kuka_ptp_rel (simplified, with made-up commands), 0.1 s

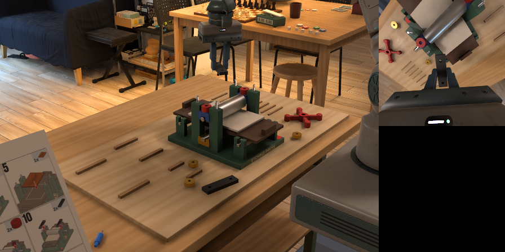R joints 42 39 49 94 -34 61 52, 591 -82 195, 2 -1 -100, 58 82 0, 23. Torso joints 542. Base. Camera -227 935 615, 61 -67 -42, -74 -67 -2

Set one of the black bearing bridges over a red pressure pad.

PTP_REL {A1 3.90, A2 -1.68, A3 3.24, A4 3.43, A5 0.37, A6 -0.46, A7 -7.52}
GRIP(0.0)
